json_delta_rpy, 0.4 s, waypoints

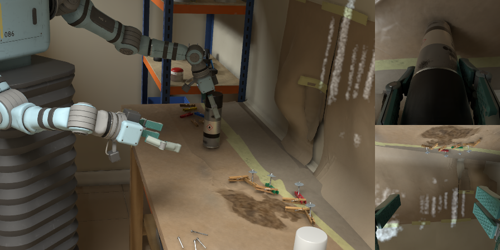R 587 23 284, 49 80 -35, -85 52 -2, 110. L 371 652 146, 27 26 -93, -68 73 0, 65. Camera 1268 -1003 785, -49 80 -35, 84 54 5

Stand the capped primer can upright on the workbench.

{"right": {"position": {"x": -0.2, "y": -0.8, "z": 0.7}, "rotation": {"roll": 0.2, "pitch": 0.4, "yaw": -0.2}, "grip": 0.91}, "left": {"position": {"x": 0.6, "y": -2.7, "z": -8.9}, "rotation": {"roll": 0.2, "pitch": 0.2, "yaw": 0.0}, "grip": 0.45}}
